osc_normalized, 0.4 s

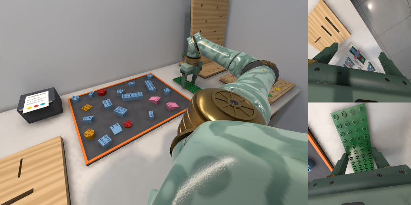R 206 -725 17, -1 -1 -100, -65 -76 1, 63. L 511 110 236, 1 0 -100, 0 100 0, 110. Base. Head -73 39. Camera 207 -82 388, 23 -74 -64, -96 -29 0

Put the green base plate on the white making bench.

[-0.002, 0.001, -0.046, 0.000, 0.000, 0.000, 0.04, 0.000, 0.000, 0.000, 0.000, 0.000, 0.000, -1.00, 0.000, 0.000, 0.000, 0.000, 0.000]
